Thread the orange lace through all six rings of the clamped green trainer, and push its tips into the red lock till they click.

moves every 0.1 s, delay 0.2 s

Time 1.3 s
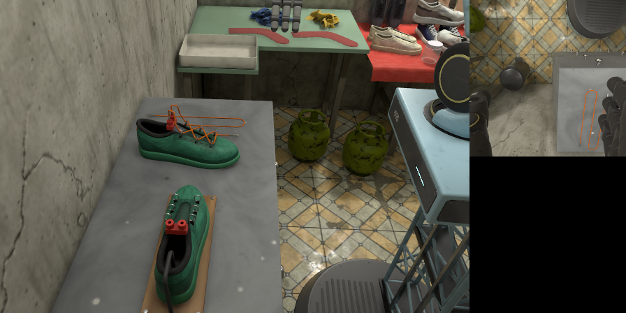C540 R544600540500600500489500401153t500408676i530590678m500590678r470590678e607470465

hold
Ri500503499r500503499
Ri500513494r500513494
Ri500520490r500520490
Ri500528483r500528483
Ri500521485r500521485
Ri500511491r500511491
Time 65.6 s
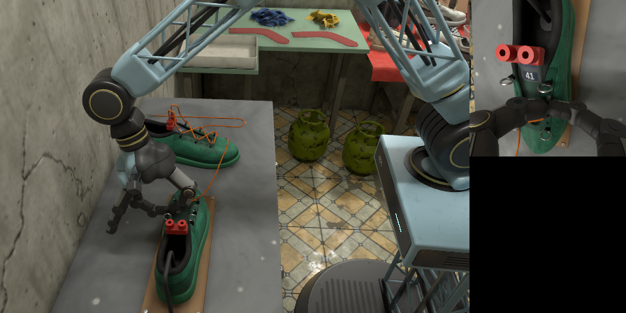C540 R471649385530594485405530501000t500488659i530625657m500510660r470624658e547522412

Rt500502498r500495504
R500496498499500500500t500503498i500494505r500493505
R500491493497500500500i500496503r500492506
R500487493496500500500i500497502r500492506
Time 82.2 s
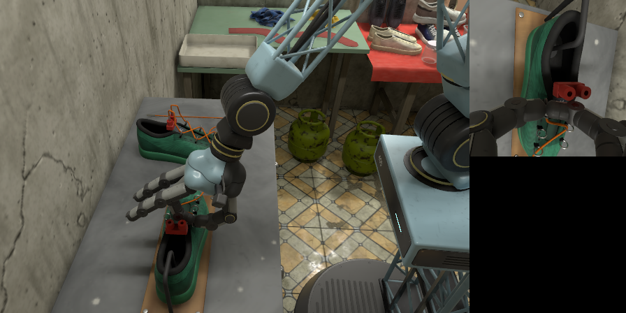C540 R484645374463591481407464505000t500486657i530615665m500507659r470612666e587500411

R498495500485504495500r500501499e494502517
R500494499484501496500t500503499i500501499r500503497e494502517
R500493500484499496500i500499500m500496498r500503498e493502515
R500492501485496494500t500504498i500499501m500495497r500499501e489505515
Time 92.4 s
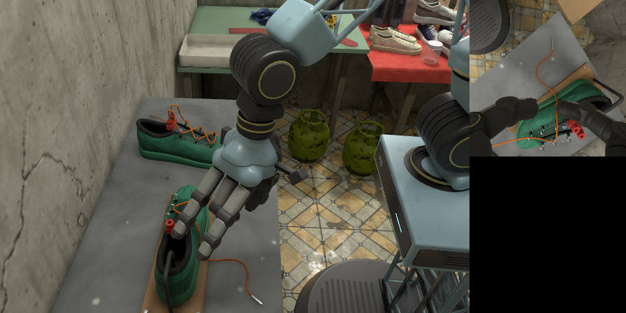C540 R506624371490599490428486432022t500476658i530625657m500521660r470624657e605495412

R477477553501536498500
R475481555502536499500
R476485556502535499500
R476488557501535498500
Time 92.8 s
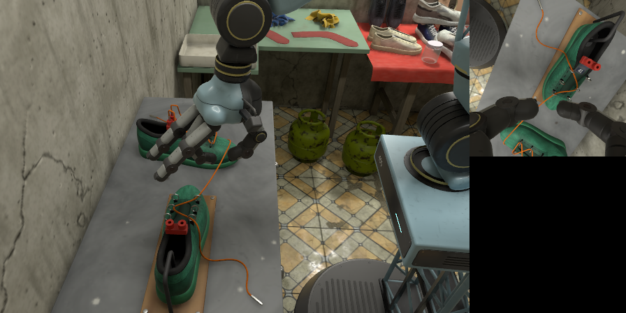C540 R496613394489599496404488476022t500476658i530625657m500521660r470624657e607495414

R475492557501535498500
R474496558501535499500
R475499557500534499500
R475502558500534499500
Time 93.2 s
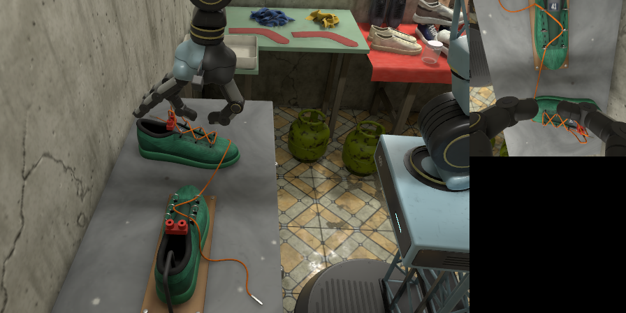C540 R486609419491600502405491528022t500476658i530625657m500521660r470624657e599496418

R474505558500534499500
R475508557500534499500
R476512556500535499500
R476516556500535499500
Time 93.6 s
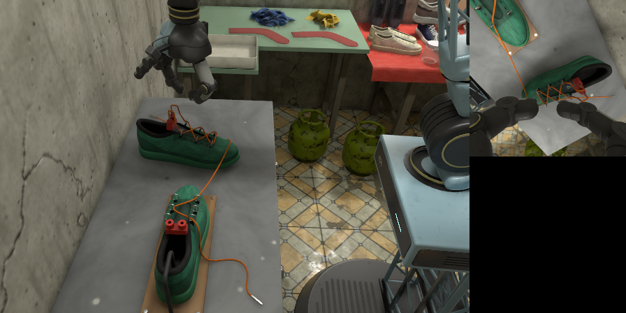C540 R475610445495600504432494573022t500476658i530625657m500521660r470624657e585501423

R476520555499536500500
R477523554499536500500
R478528551499537500500
R479533548499539501500
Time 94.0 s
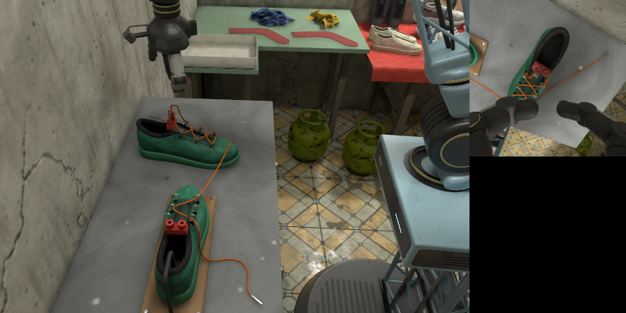C540 R465618469499600503480497598022t500476658i530625657m500521660r470624657e567509430

R481539545499540501500
R483543541499540501500
R484549535500539501500
R487552528500535502500
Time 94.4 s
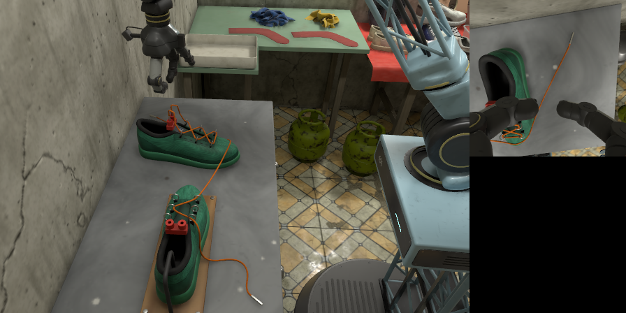C540 R457635489501600501540499592022t500476658i530625657m500521660r470624657e549522437

R492550519500521502500
R496544511500507501500
R498536505
R499528502501500501500
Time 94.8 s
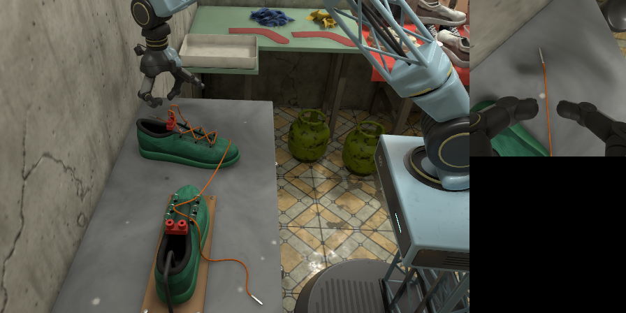C540 R452656498501600500569500573022t500476658i530625657m500521660r470624657e537534442

R500515500
R500504499
hold
hold
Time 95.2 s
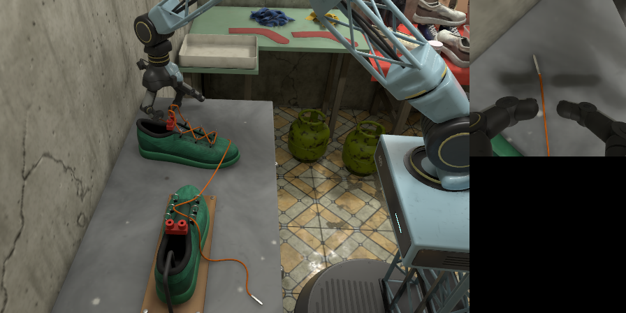C540 R452664499500600500569500573022t500476658i530625657m500521660r470624657e535537443

R499505499m500498500
R498510498500499500500t500499500m500499499
R498513497t500500499i500498502m500496498r500498501
R498512498t500501500i500501500m500499500r500500499
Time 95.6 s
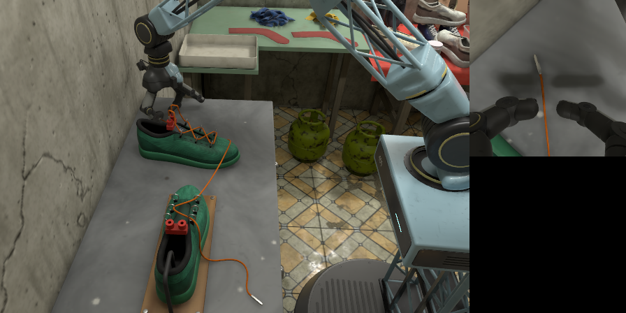C540 R452666498500600500568500573021t500476658i530625657m500521660r470624657e534538443

R499510498t500501500m500499500r500501499
R500507499t500502499i500498502m500497499r500499501
R500505500t500500501i500499500m500500501r500501500
R500503501t500502499i500499500m500498499r500499501
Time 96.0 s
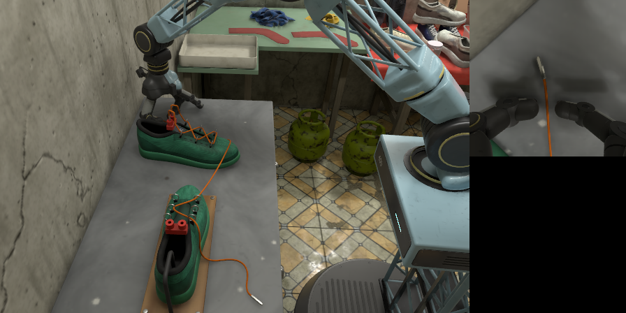C540 R451671498500600500568500573019t500477658i530624658m500519659r470624657e532540443

R501503501t500501501i500503498m500502501r500501499
Rt500502501i500499501
Ri500499501m500503502
Ri500502498
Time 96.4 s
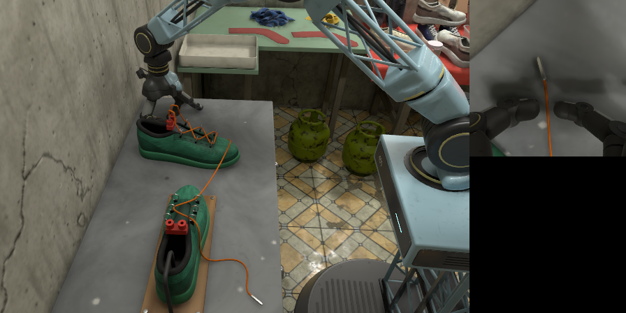C540 R451671498500600500568500573017t500478657i530623659m500518659r470622660e532540443

Rt500501501m500500501
R501502501t500504501m500496501
hold
Rt500504500m500495500
R500502500t500504500m500495500
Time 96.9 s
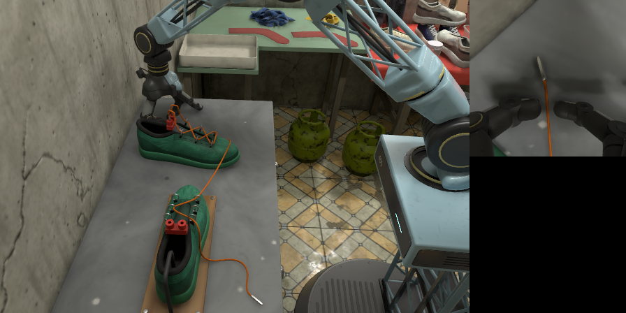C540 R451671498500600500568500573011t500481658i530622660m500516660r470621660e532540443

Rm500495500
Rt500503500m500496500
Rt500504500m500496500
Rm500496500
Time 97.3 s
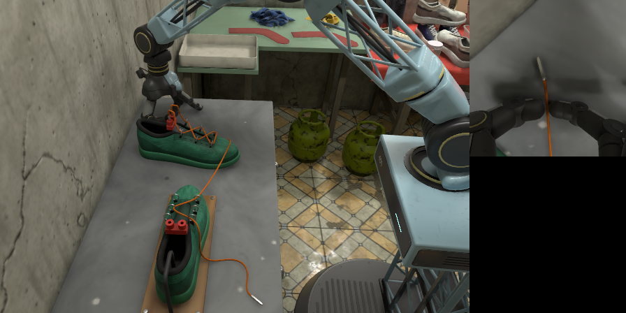C540 R451671498500600500568500573002t500485657i530622660m500510660r470621660e532541443

Rt500504501
Rt500504501
Rt500504500m500497500
R501502500t500504500m500495500
R503500499t500505500
R507498497t500501499m500498499
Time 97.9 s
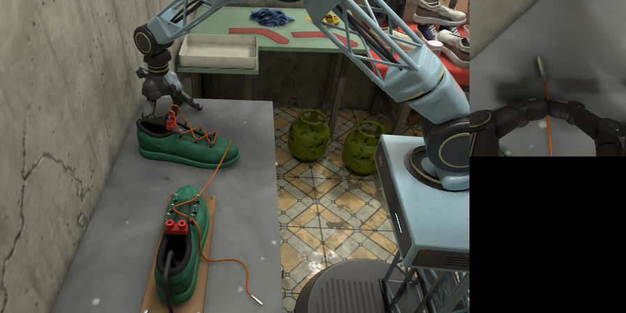C540 R451670498500600500568500573000t500489658i530622660m500508661r470621660e532540443

R513497493t500504497i500501499m500494496r500502498
R517497490t500506496i500497502m500491494r500498502
R518500489i500493505m500490494r500494505
R516503491i500492506r500492506
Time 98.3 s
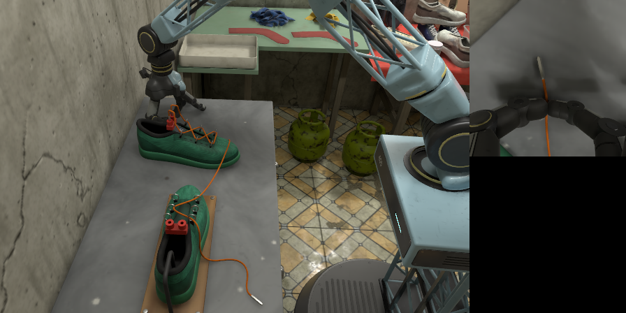C540 R456669495500600500568500573000t500489659i530619662m500507661r470619662e536536441

R509503494t500506496i500495504r500492506
R503502497i500496503r500493505
Ri500496502r500494504
hold
